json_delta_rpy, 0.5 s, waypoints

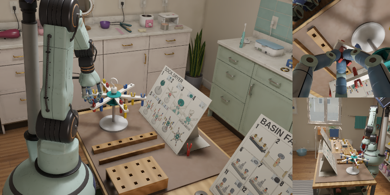R 200 269 223, 12 0 -99, 87 48 10, 6, tips 0 -10 147, 10 6 147, -10 6 147. Base. Camera -152 -908 910, 41 77 -48, 89 -44 6

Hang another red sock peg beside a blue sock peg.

{"arm": {"position": {"x": 0.0, "y": 0.1, "z": -18.1}, "rotation": {"roll": 0.1, "pitch": -0.1, "yaw": 0.0}, "grip": 0.05, "thumb": {"thumb_x": 0.0, "thumb_y": -1.0, "thumb_z": -0.1}, "index": {"index_x": 1.0, "index_y": 1.0, "index_z": 0.0}, "middle": {"middle_x": -1.0, "middle_y": 1.0, "middle_z": 0.0}}, "base": {"forward": 0.0, "left": 0.2, "turn_left": 0.0}}
